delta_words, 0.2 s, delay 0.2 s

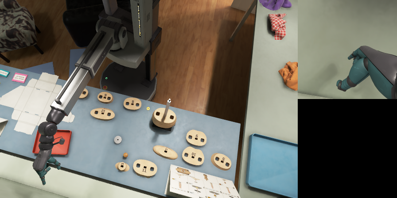R -482 1048 -18, 22 75 -62, -41 -51 -76, 49, tips 15 1 122, 15 94 121, 6 36 87, -9 31 78, -18 33 70. Base. Camera 2178, 0 94 34, 100 0 0

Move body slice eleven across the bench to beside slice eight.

R left 30 down 30 near 56 tipnear 10 cw 1 tipleft 2t500500500i500500500m500500500r500500499l500499500 B500500500
